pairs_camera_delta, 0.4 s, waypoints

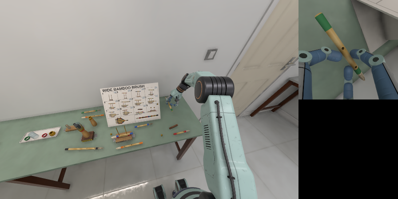R 168 31 855, -43 67 61, -64 -70 32, 21, tips 0 -21 132, 11 6 148, -18 11 132. Base. Camera 698, 0 -72 -70

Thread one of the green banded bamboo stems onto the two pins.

position x=-14 y=-18 z=-93 rotation rx=+14.4 ry=+3.0 rz=-8.5 grip=-15 thumb thumb_x=+0 thumb_y=+0 thumb_z=+1 index index_x=-6 index_y=-4 index_z=-3 middle middle_x=+1 middle_y=+1 middle_z=+0 | base forward=+0 left=+0 turn_left=+0.0
